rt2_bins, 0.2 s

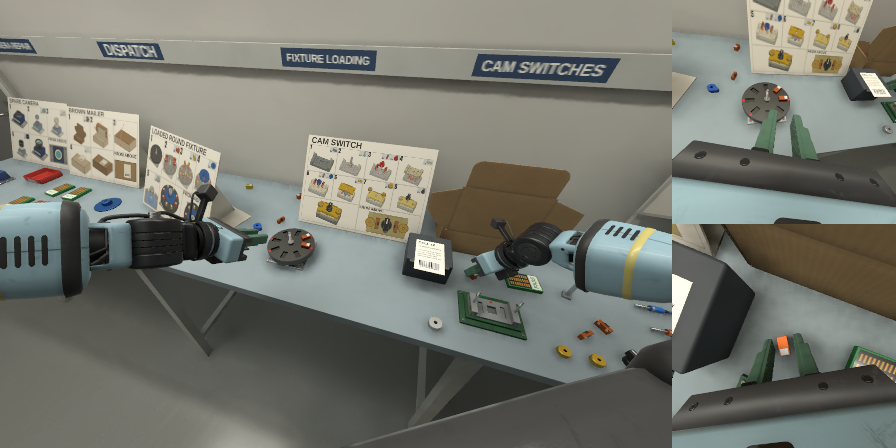R 481 -493 24, 42 5 -90, 11 -99 0, 27. L 559 69 194, 58 -58 -57, -71 -70 -1, 20. Base. Head -12 40. Camera 121 -18 574, 75 -16 -64, -21 -98 0

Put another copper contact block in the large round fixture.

0 128 129 128 128 128 128 255 128 128 128 128 128 128 209 128 128 128 128 128
